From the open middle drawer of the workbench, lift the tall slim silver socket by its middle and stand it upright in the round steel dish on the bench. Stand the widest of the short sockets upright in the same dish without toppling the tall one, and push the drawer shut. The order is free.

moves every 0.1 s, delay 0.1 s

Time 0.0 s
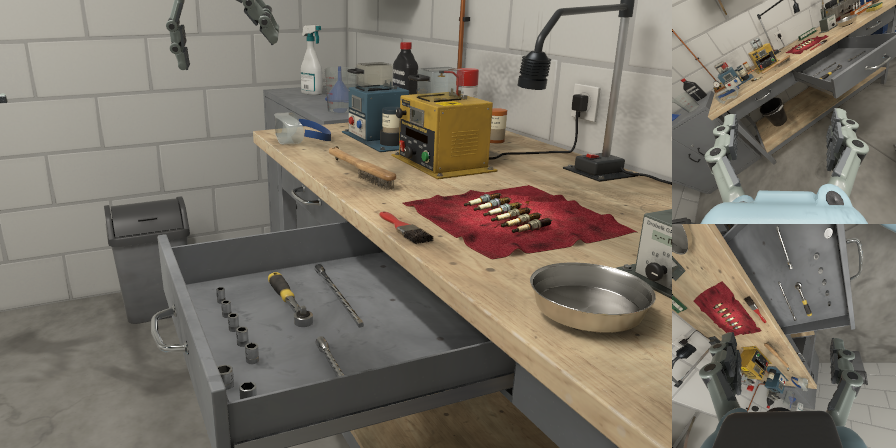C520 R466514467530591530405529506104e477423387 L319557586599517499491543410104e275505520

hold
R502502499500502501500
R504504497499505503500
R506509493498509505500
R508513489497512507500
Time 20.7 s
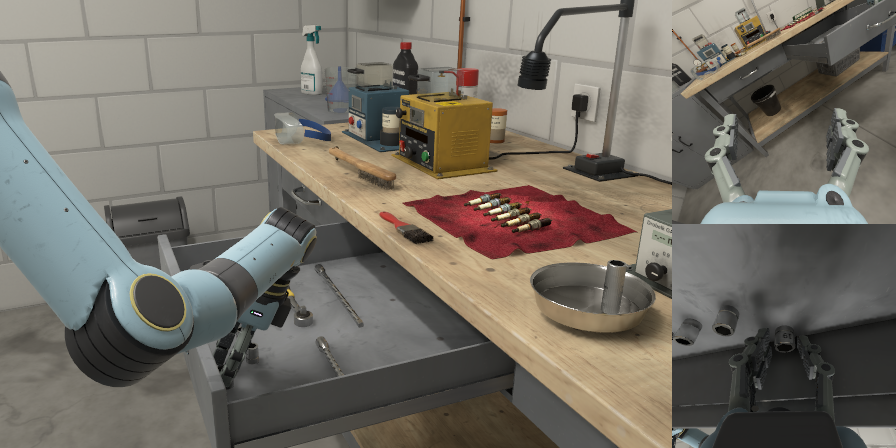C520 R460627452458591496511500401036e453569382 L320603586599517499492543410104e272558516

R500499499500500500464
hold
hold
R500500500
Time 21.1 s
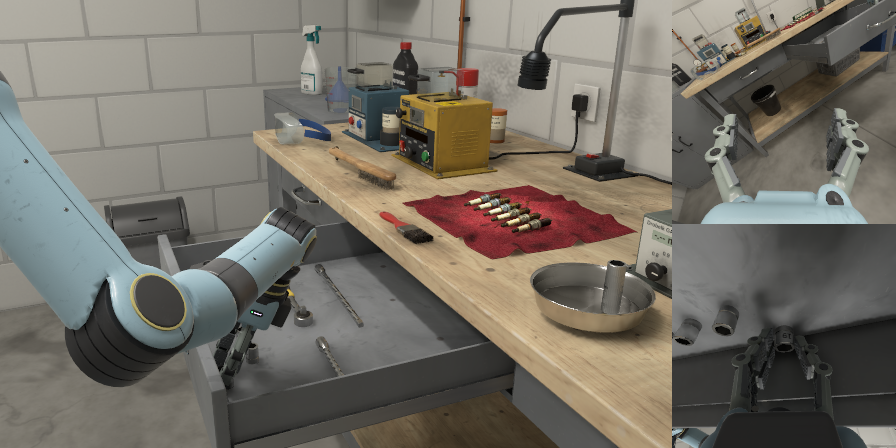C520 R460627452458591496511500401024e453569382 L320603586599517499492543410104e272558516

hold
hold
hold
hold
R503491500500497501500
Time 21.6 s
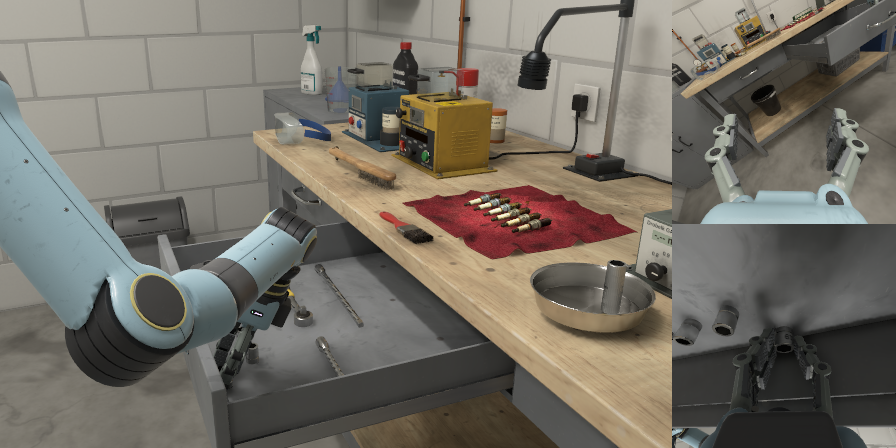C520 R460627452458590496511500401024e453569382 L320603586599517499492543410104e272558516

R507483501501494501500
R516477501502489500500
R524476500503485499500
R530476500505483498500
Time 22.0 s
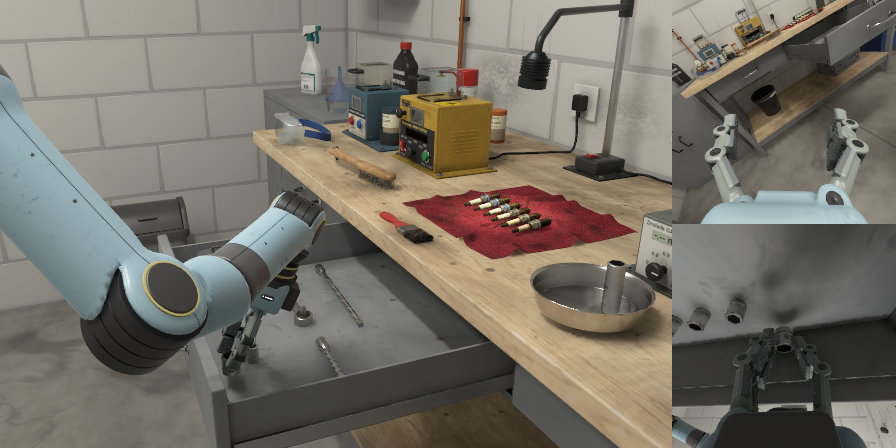C520 R466619453459591492525503403024e458565384 L319603586599517499492543410104e272558516

R533478501506482498500
R533480500506481497500
R533481500506481497500
R533481500506482496500
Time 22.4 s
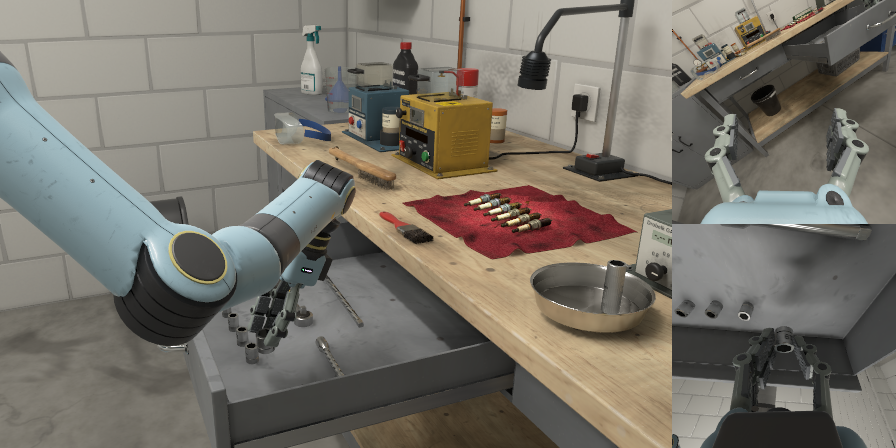C520 R480610453464593489550510414024e464560387 L320603586599517499492543410104e272558516

R533481500506482497500
R533481499506482497500
R532482499506482496500
R532482499506482496500
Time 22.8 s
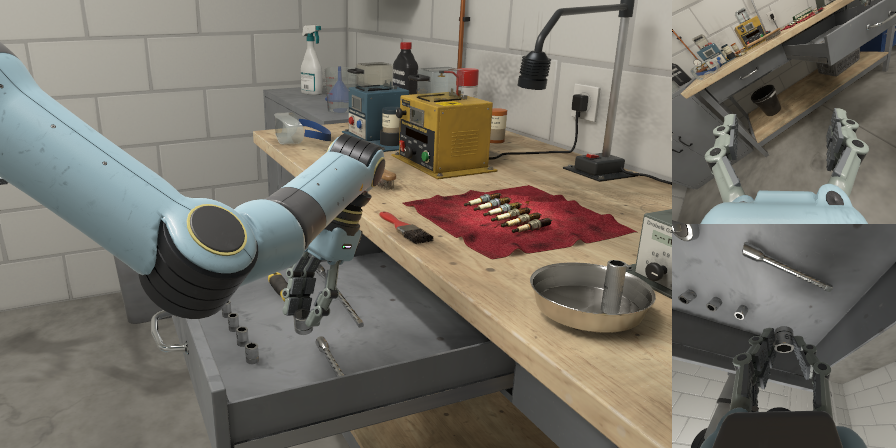C520 R494602453471595489571514431024e469554390 L320603586599517499492543410104e272558516

R532482499505481496500
R532482498505481496500
R531482498505482496500
R531482498505482496500
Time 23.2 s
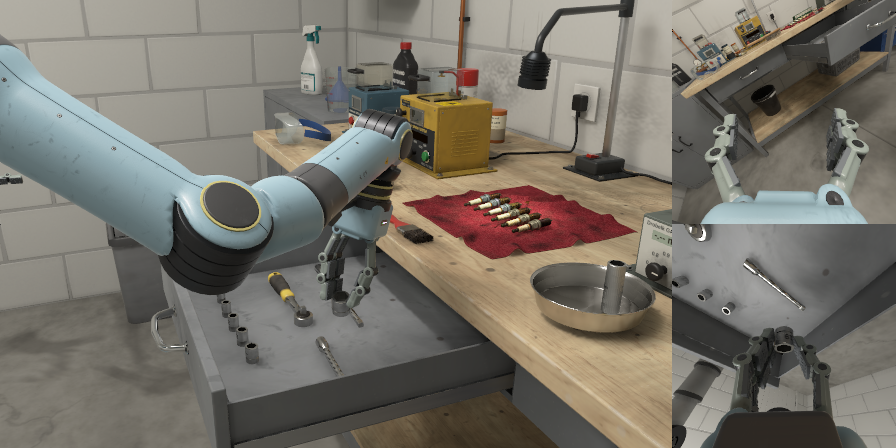C520 R507595452479597490587514453024e473549393 L320603586599517499492543410104e272558516

R531483498505482495500
R530483497505481495500
R530483497505481495500
R530483497504481495500
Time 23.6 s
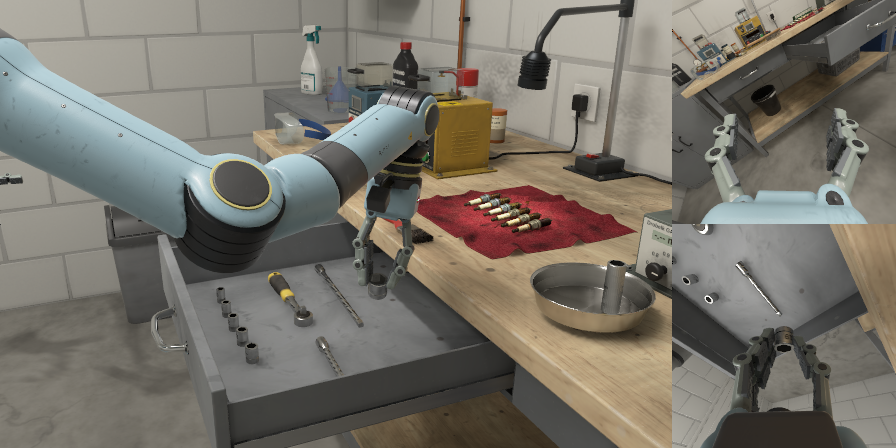C520 R520588451488599492597510480024e476545396 L320603586599517499492543410104e272558516

R529484497503482495500
R528485496503482494500
R528485496503481494500
R529485495502481494500
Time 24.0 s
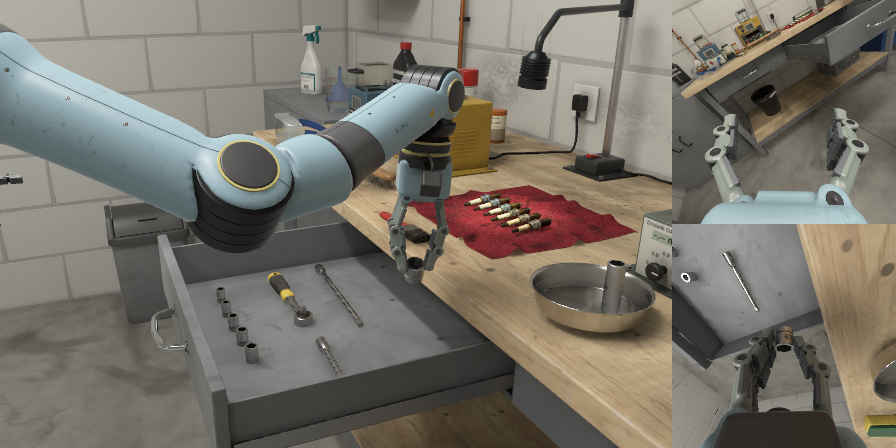C520 R532581450497600495600503506024e478541398 L320603586599517499492543410104e272558516

R529485495501482494500
R528487495501482493500
R527487495501481493500
R527488494500481493500
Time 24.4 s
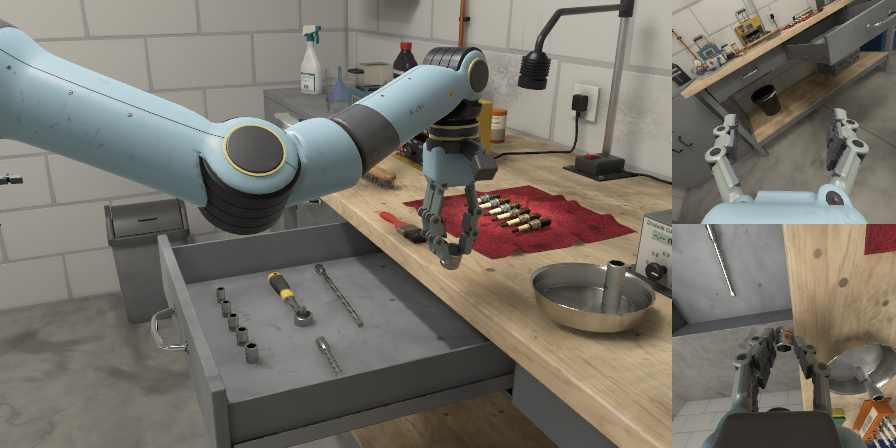C520 R544576448507600497594495533024e480537401 L320603586599517499492543410104e272558516

R527489494499482493500
R526490495498482493500
R526491494497482492500
R525492494497482492500
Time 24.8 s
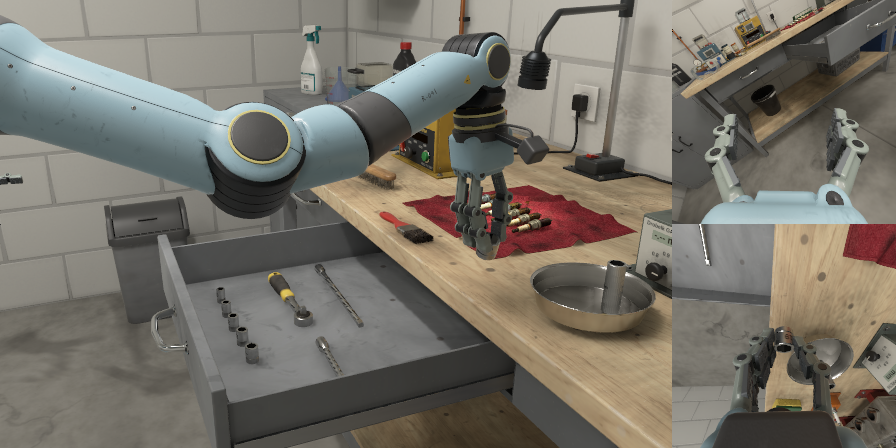C520 R555572445517598497582487556024e481534404 L320603586599517499492543410104e272558516

R525494493496482493500
R524495493495482493500
R523497493494482493500
R522499493493483493500
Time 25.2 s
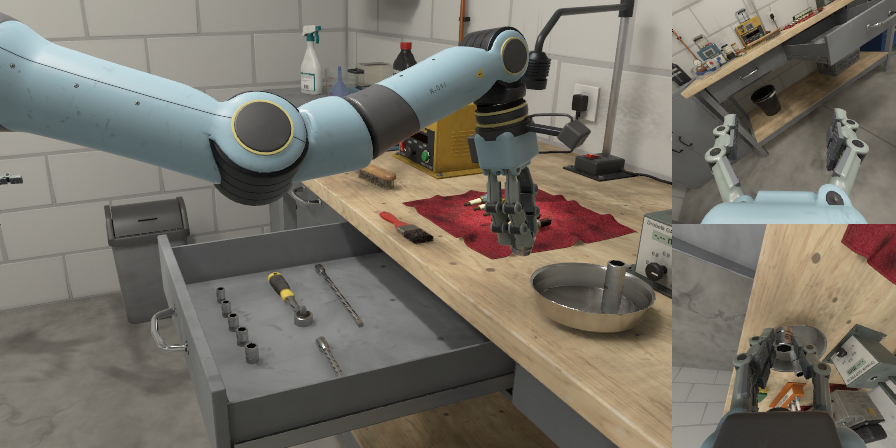C520 R565570442527596496563485576024e482532406 L320603586599517499492543410104e272558516

R521502492493483494500
R519504493492483494500
R517507493491483495500
R515509494491484496500
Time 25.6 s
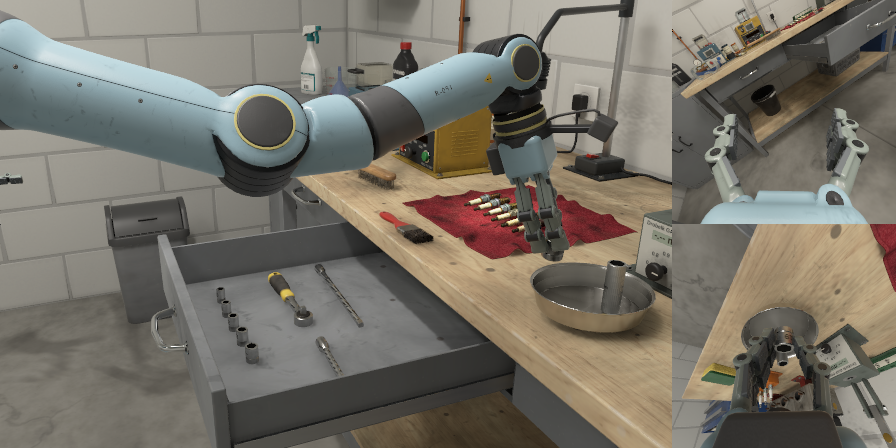C520 R573571439536593493541491591024e482531409 L320603586599517499492543410104e272558516

R512511495492486497500
R508510497493489497500
R505509498495492498500
R502505499497496499500
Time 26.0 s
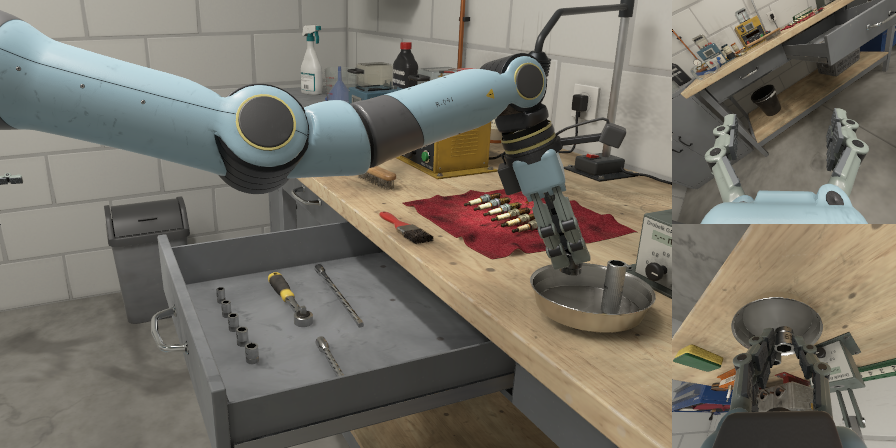C520 R577575437541591490526499597024e481532411 L320603586599517499492543410104e272558516

hold
hold
hold
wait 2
R499502500
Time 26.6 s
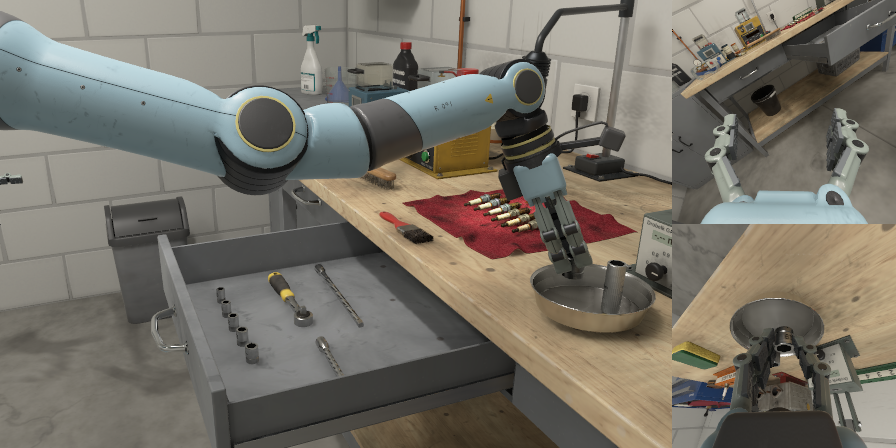C520 R578576437541591489525500597024e481532412 L320603586599517499492543410104e272558516

R499504500
R500505499
R500504499
R500504499
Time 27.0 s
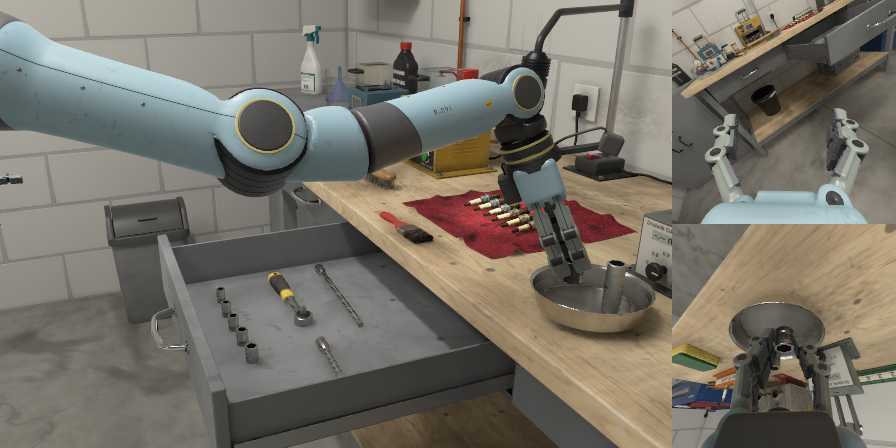C520 R578578437541591489525500597024e481533412 L320603586599517499492543410104e272558516

R499504500
R499505500
R499505500
R500505499
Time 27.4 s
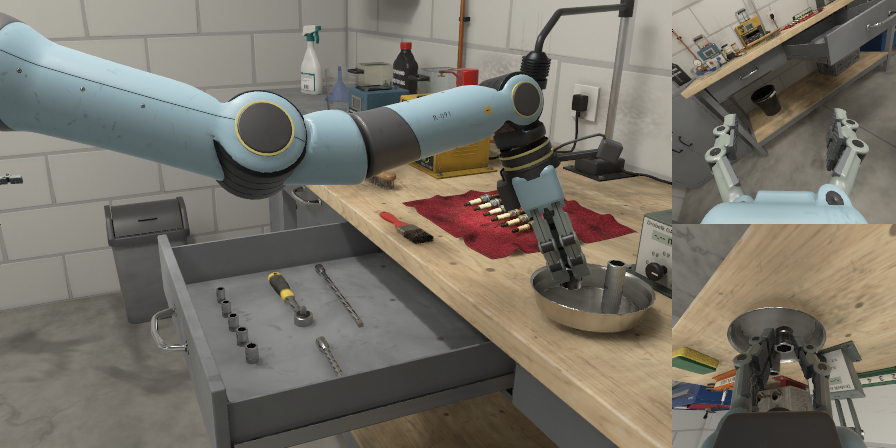C520 R577580437541591489525500597024e481533412 L320603586599517499492543410104e272558516

R500504499
R500504499
R499505499
R499505500
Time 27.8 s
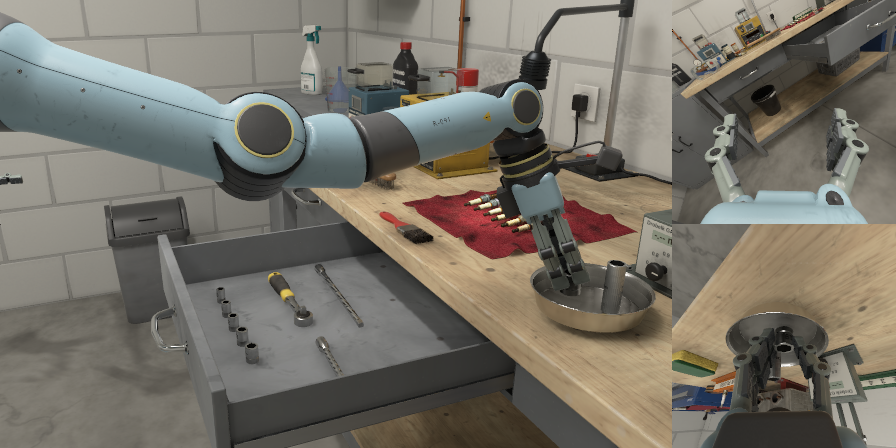C520 R577582437541591489525500597024e481534412 L320603586599517499492543410104e272558516

R499505500
R500505500
R500505500
R500505500
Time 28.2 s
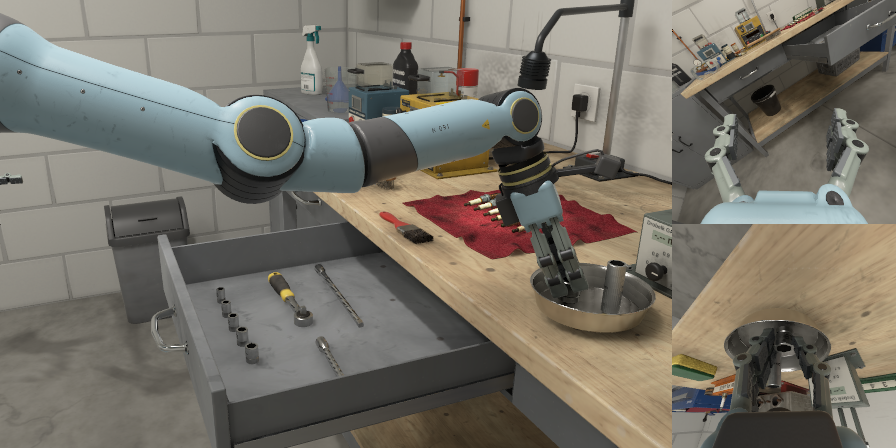C520 R577585437541591489525500597024e480535412 L320603586599517499492543410104e272558516

R499506500
R500499500
R500499500
hold
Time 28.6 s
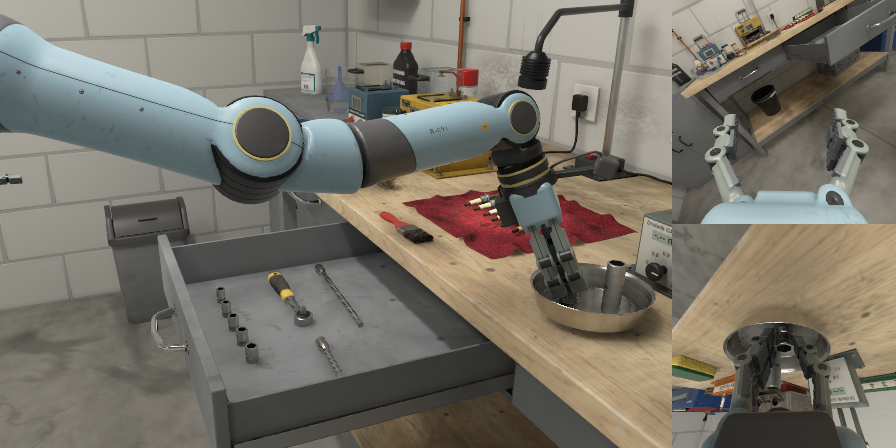C520 R578585437541591489525500597024e480534412 L320603586599517499492543410104e272558516

hold
hold
hold
R500500499500500500512
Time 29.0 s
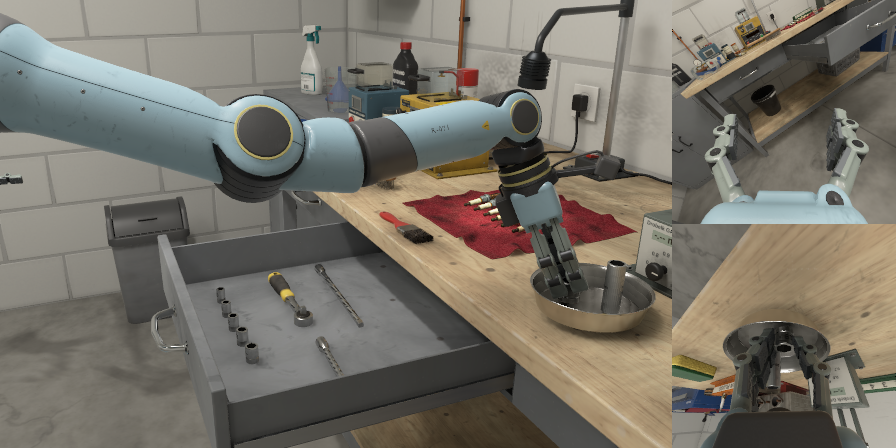C520 R577585437541591489525500597024e480534413 L320603586599517499492543410104e272558516

hold
hold
hold
R499497500501500501500
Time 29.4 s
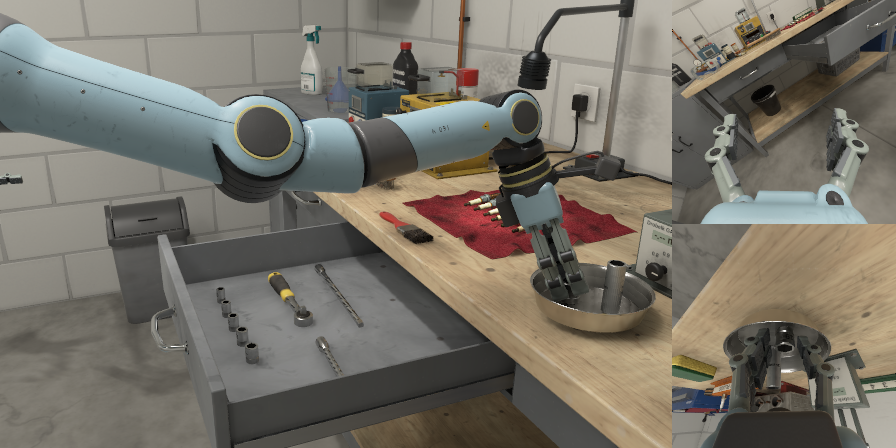C520 R577585437541591489525500597036e480534412 L320603586599517499492543410104e272558516

R496489501
R490482504502502502500
R478481509504504504500
R466485514505506508500
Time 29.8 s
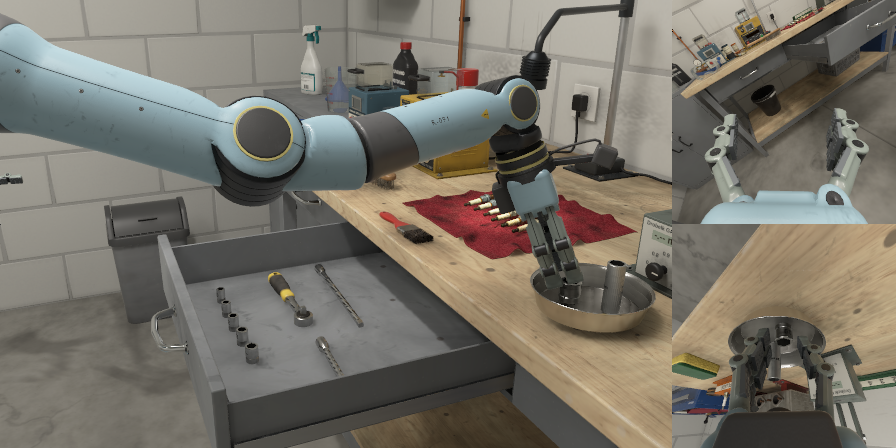C520 R573579439538592491527498596036e481535408 L320603586599517499492543410104e272558516

R454492518505506510500
R447496519504506511500
R443501517503505511500
R443502515501505511500
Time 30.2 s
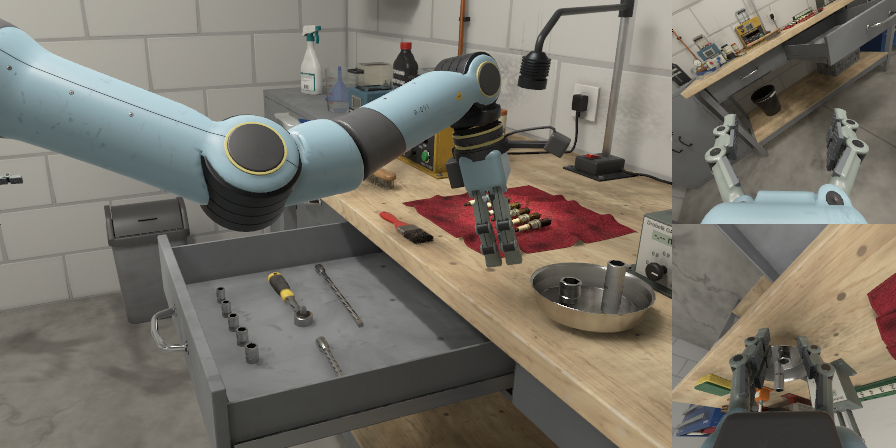C520 R552577447525597494535497593036e479538399 L320603586599517499492543410104e272558516

R443504514500504510500
R443505512499504509500
R442506509499504508500
R442507508499504507496
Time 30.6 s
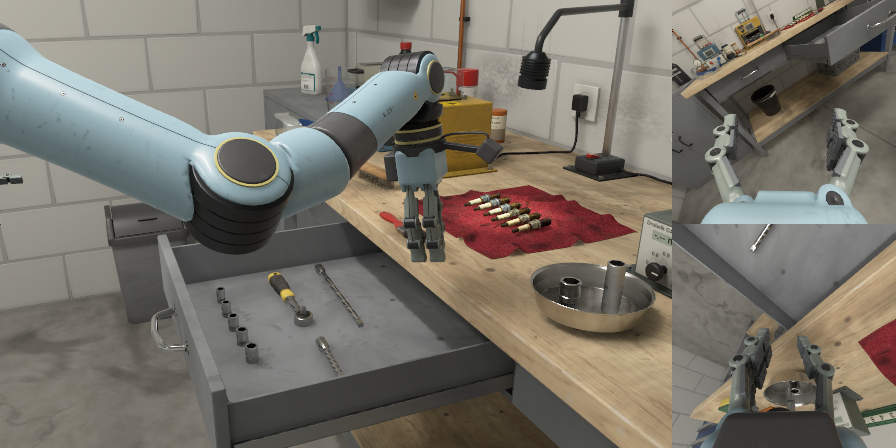C520 R529579452513599492541502591036e477541392 L320603586599517499492543410104e272558516

R442508506499504506500
R442508505499504506494
R442508502499504505500
R443509500499504505496
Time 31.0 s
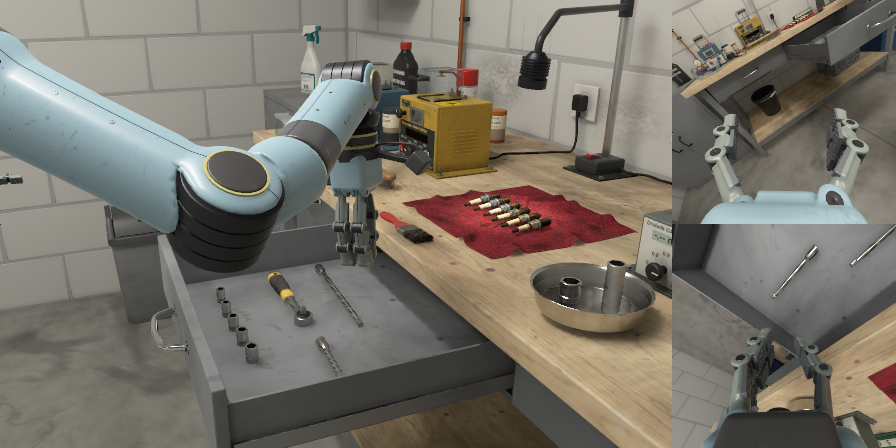C520 R505583454507599490545506589029e475543386 L320603586599517499492543410104e272558516

R443509498499505504500
R443510497499505504496
R443510495500506504500
R443511493500508503495
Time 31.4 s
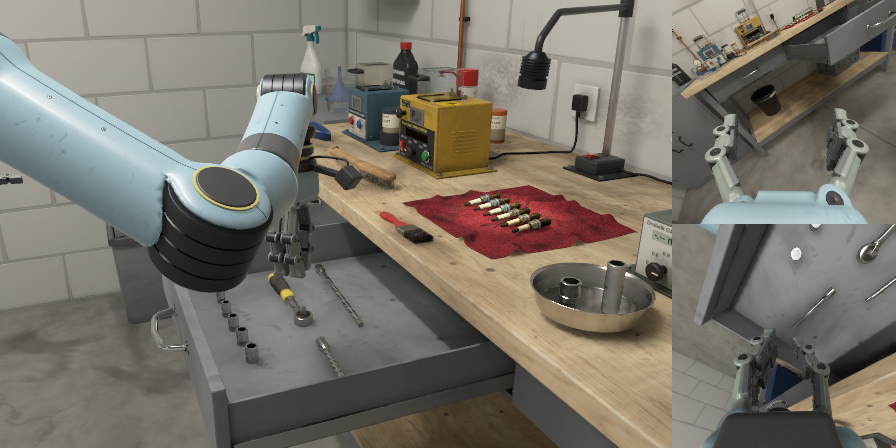C520 R482587452502599489551509586021e473545381 L320603586599517499492543410104e272558516

R443511490500509503500
R444512488500511503495
R445513486501513503500
R448515485501516503500
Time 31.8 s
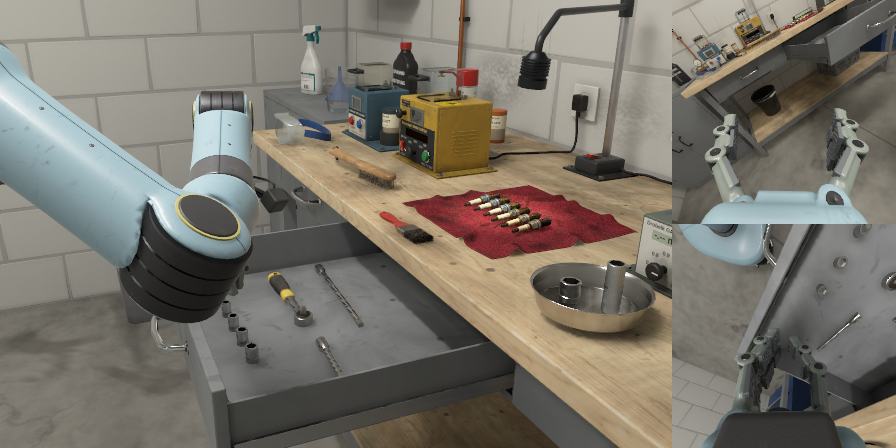C520 R459592447498599489563510577011e467551375 L320603586599517499492543410104e272558516

R454516485501518502500
R461517486502520501497
R470518488502520500500
R478519490502520499500
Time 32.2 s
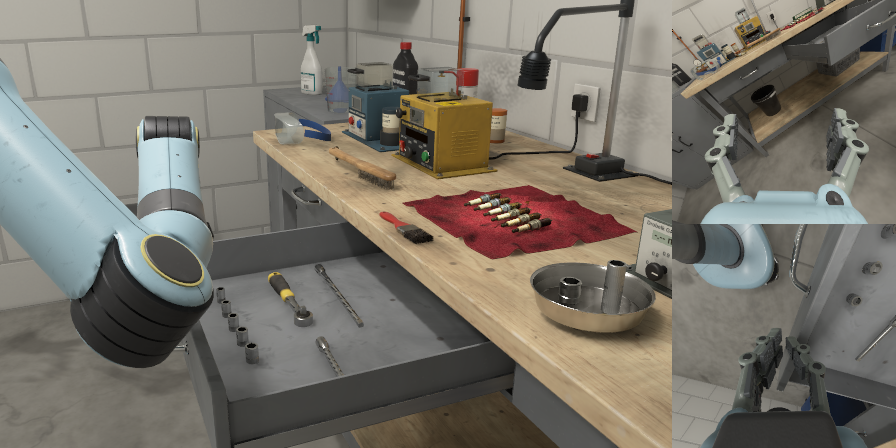C520 R442599441495600493581508558006e458557368 L319603586599517499492543410104e272558516

R484519493502519498500
R488518493502519498500
R491518493503519497500
R494518493503519496500
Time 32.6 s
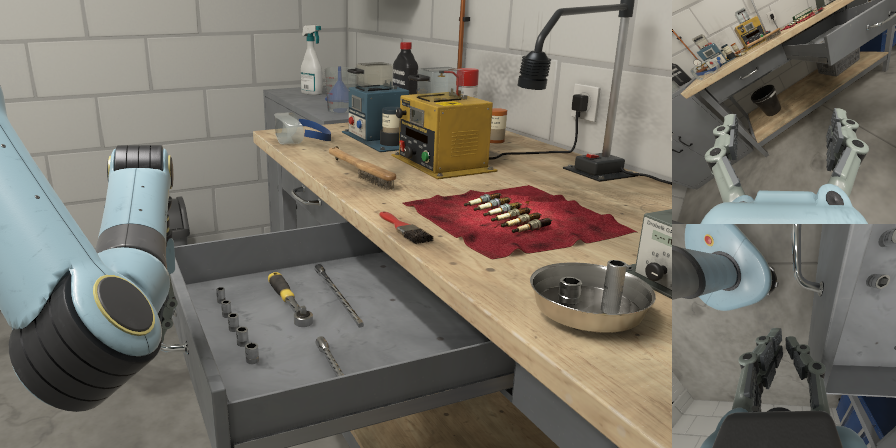C520 R437607438496600498594504533006e448562361 L319603586599517499492543410104e272558516

R497518494504518495500
R499518494504518494500
R501517494504518494500
R502516494505518493500
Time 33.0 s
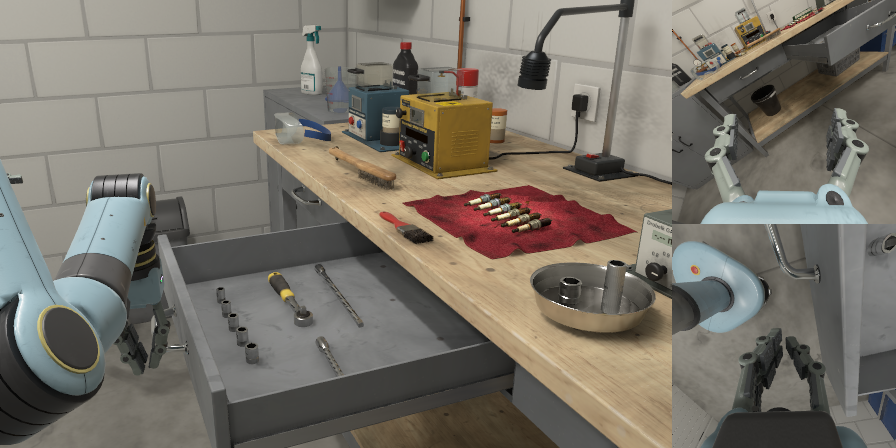C520 R437615436504600504600496507006e438564355 L319603586599517499492543410104e272558516

R504516493506517492500
R506516492506516491500
R508515492506515491500
R510513491507515490500
